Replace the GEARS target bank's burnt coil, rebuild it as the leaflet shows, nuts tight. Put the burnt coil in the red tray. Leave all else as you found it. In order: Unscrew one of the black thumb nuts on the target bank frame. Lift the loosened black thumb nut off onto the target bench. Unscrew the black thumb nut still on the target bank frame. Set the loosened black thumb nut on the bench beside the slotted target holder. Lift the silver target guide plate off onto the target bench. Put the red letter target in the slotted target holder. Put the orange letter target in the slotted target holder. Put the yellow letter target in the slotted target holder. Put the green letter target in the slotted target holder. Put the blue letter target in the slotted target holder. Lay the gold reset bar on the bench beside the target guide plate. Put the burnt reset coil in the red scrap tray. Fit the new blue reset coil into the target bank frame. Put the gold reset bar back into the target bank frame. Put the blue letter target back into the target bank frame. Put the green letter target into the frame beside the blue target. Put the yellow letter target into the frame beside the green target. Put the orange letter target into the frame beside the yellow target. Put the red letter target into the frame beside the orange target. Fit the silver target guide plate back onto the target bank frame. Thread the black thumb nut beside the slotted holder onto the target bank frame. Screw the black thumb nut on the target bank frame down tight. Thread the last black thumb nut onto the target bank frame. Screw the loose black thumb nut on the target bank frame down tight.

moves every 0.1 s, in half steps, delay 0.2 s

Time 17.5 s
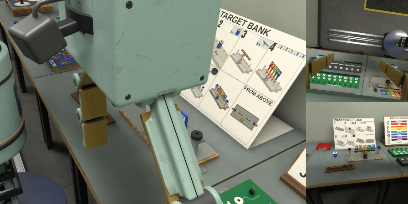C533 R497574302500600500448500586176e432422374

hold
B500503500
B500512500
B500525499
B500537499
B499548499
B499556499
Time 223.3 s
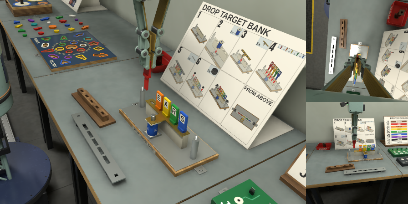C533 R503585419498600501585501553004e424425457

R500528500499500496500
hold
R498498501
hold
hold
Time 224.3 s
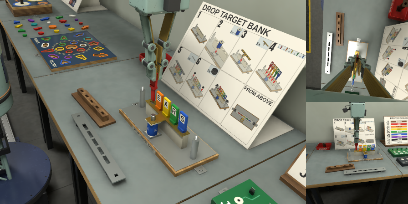C533 R506593418500600500585500552004e428429455

R501546502
R500538500
R500520500
hold
hold
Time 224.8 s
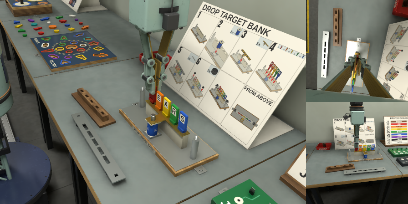C533 R506603418499600500585500552004e433433453

hold
hold
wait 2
R500500500500500500518
hold
hold
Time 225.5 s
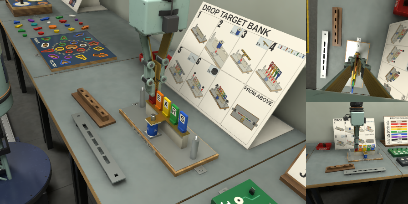C533 R506604418500600500585500552004e433434453

hold
hold
hold
R500486500
R500458500
R493442496500500500522
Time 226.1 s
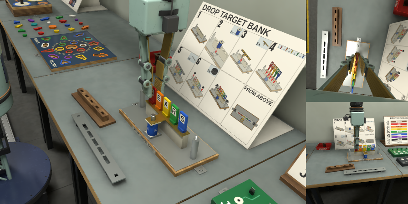C533 R506604418500600500585500552024e433434453

R477452486
R455480470
R434498455
R420510445
R418522444
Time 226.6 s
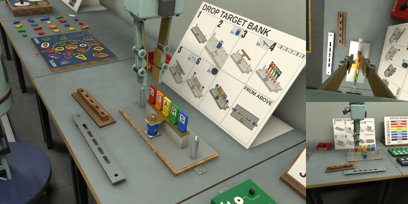C533 R502594415500600500585500553038e426428454

R418530444501502502500
R420536445
R423544446
R427550451
R440556460
